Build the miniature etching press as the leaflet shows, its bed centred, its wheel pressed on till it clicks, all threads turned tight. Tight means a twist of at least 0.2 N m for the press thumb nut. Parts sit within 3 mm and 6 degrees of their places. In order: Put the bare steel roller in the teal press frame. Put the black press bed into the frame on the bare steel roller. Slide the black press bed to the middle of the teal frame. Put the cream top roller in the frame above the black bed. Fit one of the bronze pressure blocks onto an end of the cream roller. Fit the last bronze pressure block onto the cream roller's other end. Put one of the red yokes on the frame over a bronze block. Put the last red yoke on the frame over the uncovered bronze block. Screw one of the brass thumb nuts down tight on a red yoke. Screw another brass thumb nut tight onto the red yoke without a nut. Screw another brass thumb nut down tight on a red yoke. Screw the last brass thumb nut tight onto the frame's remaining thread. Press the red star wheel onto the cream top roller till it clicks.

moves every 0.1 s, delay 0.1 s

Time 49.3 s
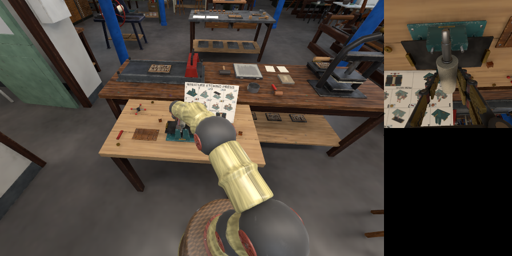C549 R484687434503584554400500505043e519579310 E471548

R501501499
R501500498
R500499498
R500499498
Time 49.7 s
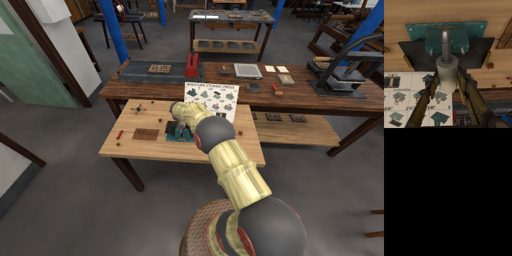C549 R484689434502584554400500505043e519580311 E471548

R500500498
R501500498
R501500498
R501500498
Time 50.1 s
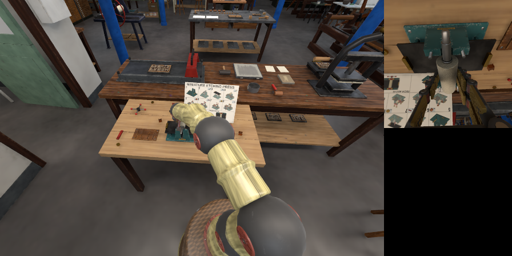C549 R484691433502584554400499505043e518581312 E471548

R500499499
R500500499
R500499498
hold
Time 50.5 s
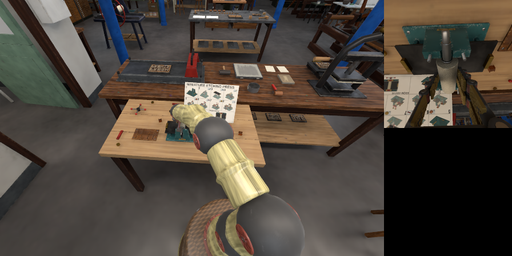C549 R484693434502584554400500505043e518582312 E471548

R501495498
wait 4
R500494498
hold
hold
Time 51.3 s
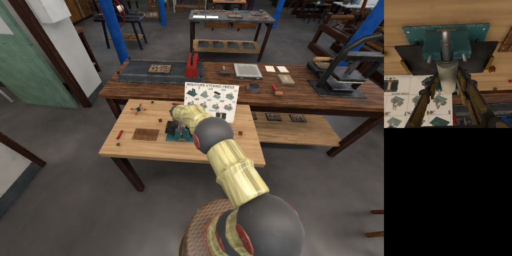C549 R484693433502584554400499505043e518582312 E471548

hold
R500505498
R501514498
R501516498500500499500
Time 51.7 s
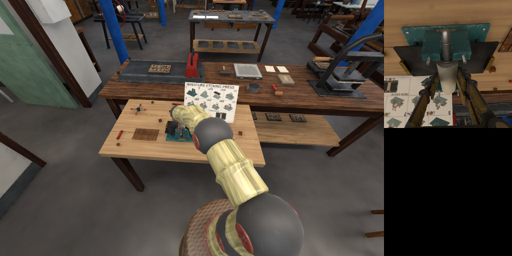C549 R484697434503584554400500505043e517584314 E471548

R500508499
R500500499
R501496497
hold
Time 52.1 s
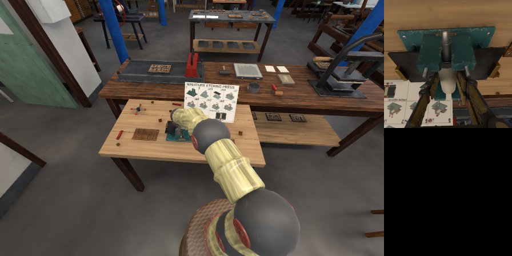C549 R484701433503585553400500506043e517586314 E471548

hold
R500499500500500500513
hold
hold
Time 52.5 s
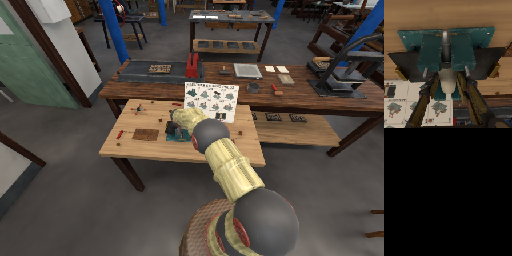C549 R484701434503585553400500506044e517586315 E471548

hold
hold
hold
hold
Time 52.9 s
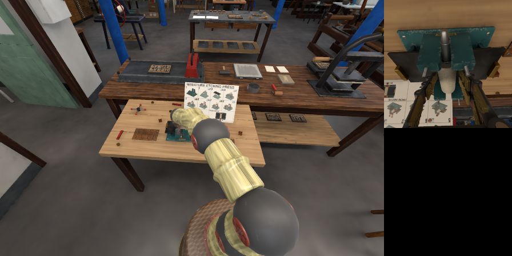C549 R484701434503584553400500506056e516586316 E471548

hold
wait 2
R501488499
R502477499
R504463499500499500500
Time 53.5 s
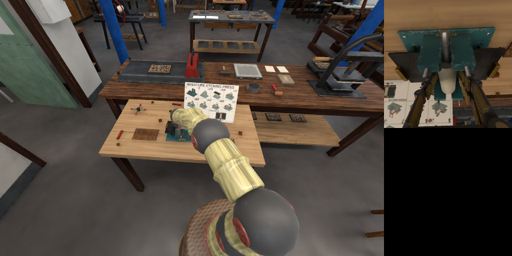C549 R484698434503584553400500505056e517584314 E471548

R510459498500498499500
R525466500502493497500
R542481500502487494488
R552494500502484492500
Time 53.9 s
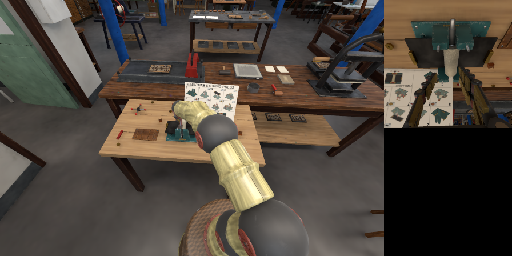C549 R492684434502583555400504497056e523575309 E471548

R555502501503484491500
R554507500502485490500
R553509500500485489500
R552509500499485488500
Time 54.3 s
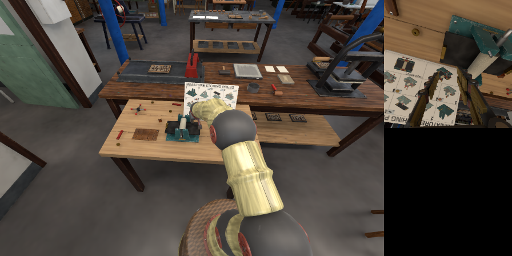C549 R514686435499581558405517474044e531570310 E471548

R551509499498486488500
R550509499496486488500e515501515
R549510498494486488500
R547509498493486489500
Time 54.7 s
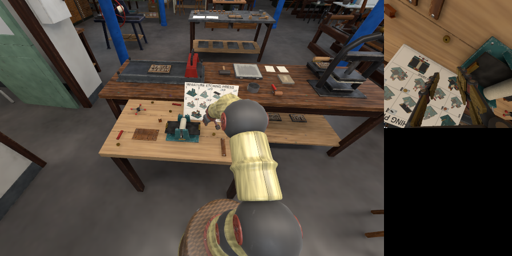C549 R536691435501584554417531453044e538568316 E471548

R546508499491487490500
R544508499490487491500
R542508498489487492500
R541508498489487493500
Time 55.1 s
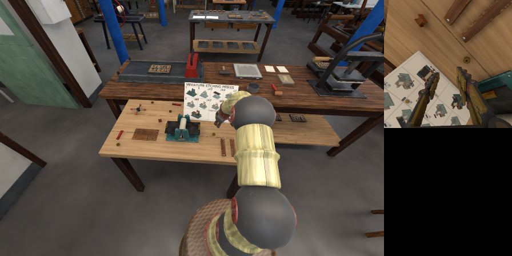C549 R556696435503590542433533433044e545571323 E471548

R539508498488487494500
R538507498488487496500
R538507498487488497500
R537507497487488498500
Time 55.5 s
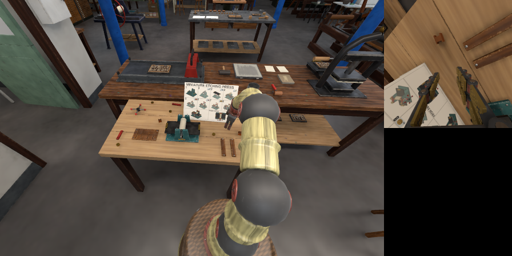C549 R573700435503597526451524416044e553577333 E471548

R536507498487488498500
R533505498488488499500
R528505498490490501500
R521503498493492501500
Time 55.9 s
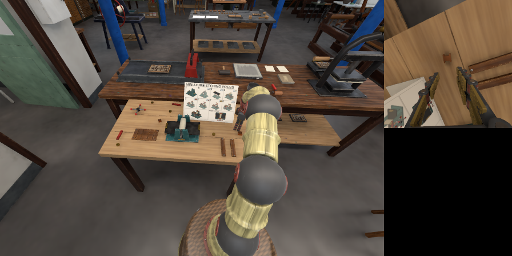C549 R588703435501600507467507406044e562585342 E471548

R514501497495495500500
R506499498
R501498499500499500500
R500498499500500500500
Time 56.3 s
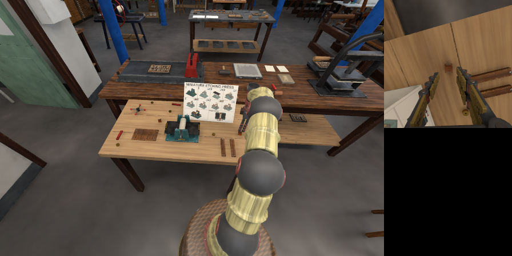C549 R593705434500600500473500404044e564588344 E471548

R500498498
hold
hold
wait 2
R498498498
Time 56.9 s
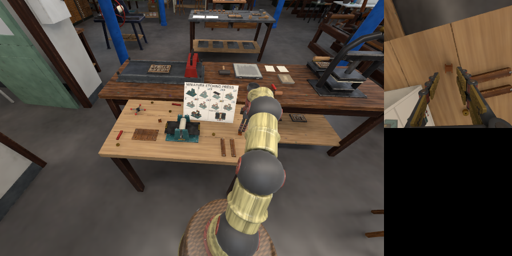C549 R594705434500600500473500404044e564588345 E471548

hold
hold
R500498499
hold
R500503498
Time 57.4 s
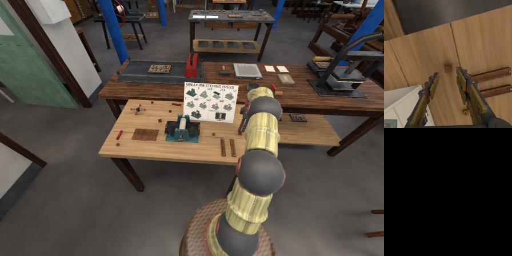C549 R593705434500600500473500404044e564588345 E471548

R501511497
R502518496
R501521497500499499500
R500519498
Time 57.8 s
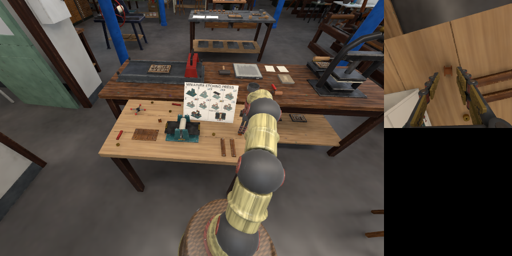C549 R594712434500600500474500404044e565592346 E471548

R500515499
R500509499
hold
hold
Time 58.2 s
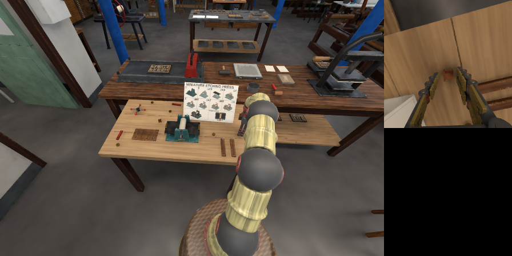C549 R594718434501600500474500403044e565595347 E471548

hold
hold
R500498499500500500460
R500498499500500500460
R500498498501500500460
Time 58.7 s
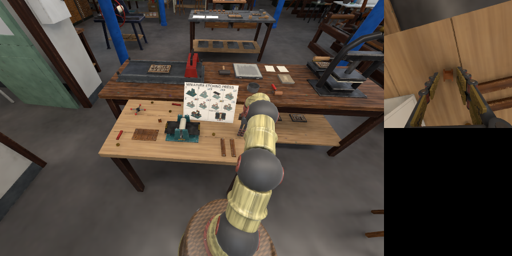C549 R594717434501600500474500403044e565595348 E471548

R499498498
R499498498500500500460
R499498499500500500465
R500498499
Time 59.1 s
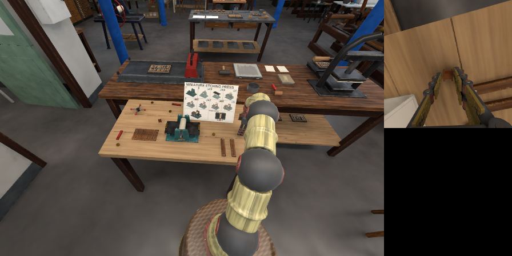C549 R594717434501600500474500403025e565594348 E471548

hold
hold
hold
hold
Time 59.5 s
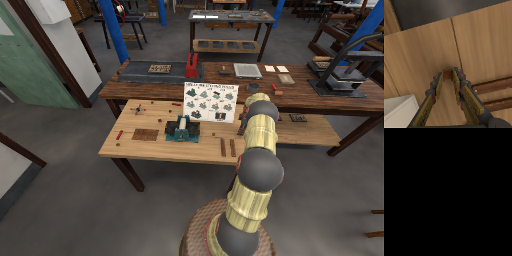C549 R594717434501600500474500403024e565594347 E471548

hold
R496488498
R490479498
R478473497500499500500
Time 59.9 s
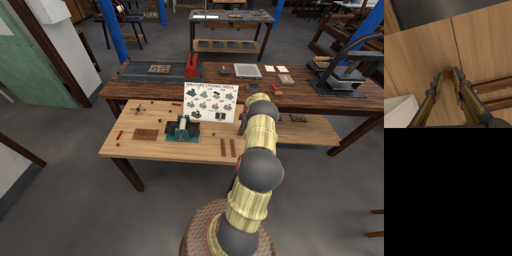C549 R593715433501600501474501403024e563591346 E471548

R464474494499498500500
R454477493500498500500
R450480492500497500500
R449481492499497501500
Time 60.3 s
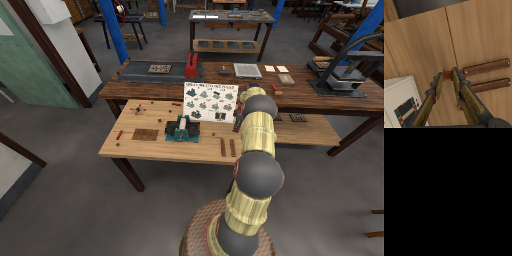C549 R577705431501600501476501403024e554582341 E471548

R449481493499497501500
R449482493500497501500
R448482492500497501500
R448480492
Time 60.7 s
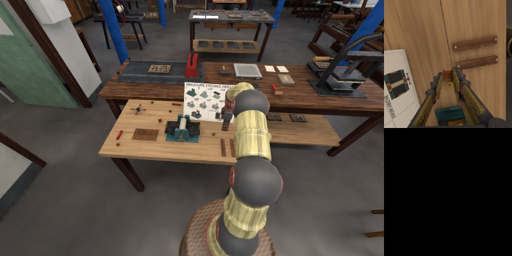C549 R555698428501600501481501402024e544575337 E471548

R449480492500498500500
R449481492500497500500
R448482493499497501500
R448481493499497501500
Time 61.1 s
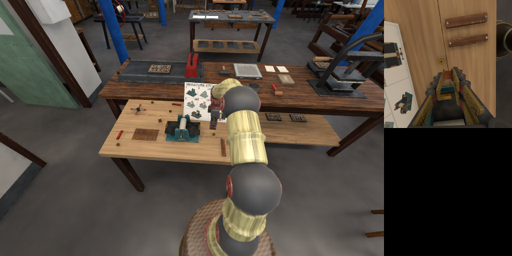C549 R533690425501600501485501401024e534570333 E471548

R449481493500497501500
R449481492500497501500
R449481492500497501500
R448483492500497501500
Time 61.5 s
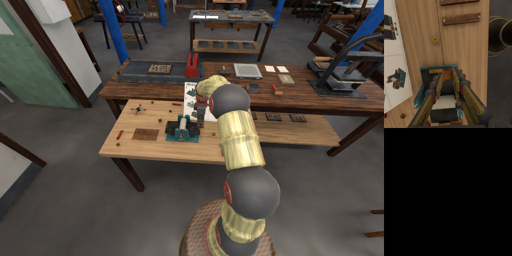C549 R510683422501600500489500401024e525566329 E471548

R448486493500497500500
R453496494500498500500
R460505494500498501500
R473512495
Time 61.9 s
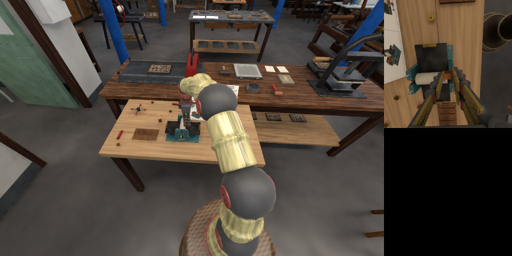C549 R489680420501600500493500400024e517567329 E471548

R485512497500499501500
R495507498
hold
hold
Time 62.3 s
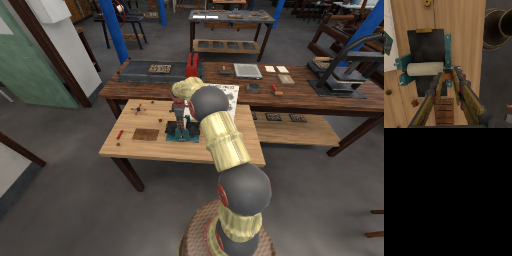C549 R483684419500600500494500400024e515569329 E471548

R501498499
hold
R501499500
hold
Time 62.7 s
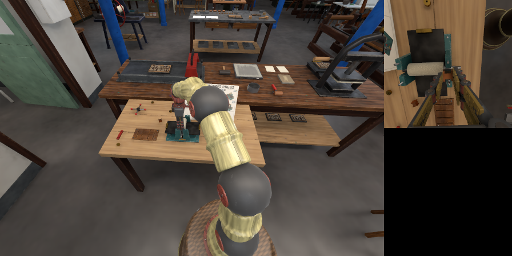C549 R483684419500600500494500400024e515569330 E471548

hold
hold
R502499498
R502501497
R502503497
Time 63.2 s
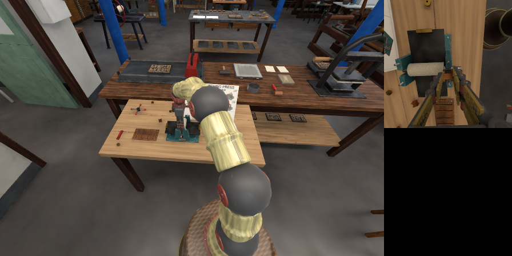C549 R483685419500600500494500400024e515569330 E471548

R501503497
R501503498
R500504499
R501504499
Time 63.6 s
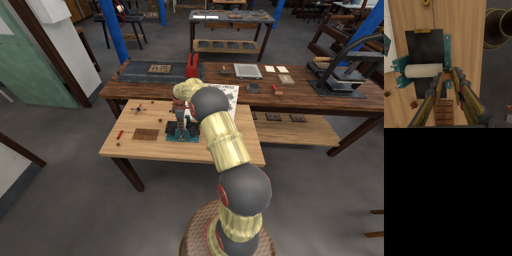C549 R484687418500600500494500400024e515569330 E471548

R501504499
R501504499
R501504499
R501504499
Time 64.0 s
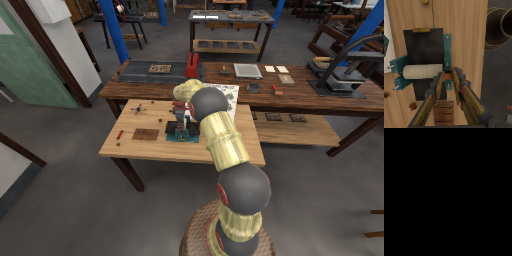C549 R484690418500600500494500400024e515570331 E471548

R501504499
R501504499
R501503499
R501502499
